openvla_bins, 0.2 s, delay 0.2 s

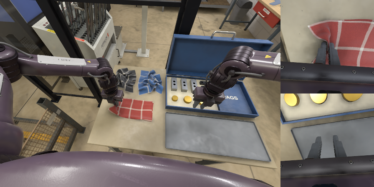R 291 62 580, 0 56 83, 98 15 -10, 26. L -147 61 712, 2 57 82, 98 13 -12, 6. Base. Head 7 56. Camera 647, 0 -56 -83

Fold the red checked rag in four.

128 128 128 128 128 128 59 137 123 119 128 126 128 0 128 128 128 128 128
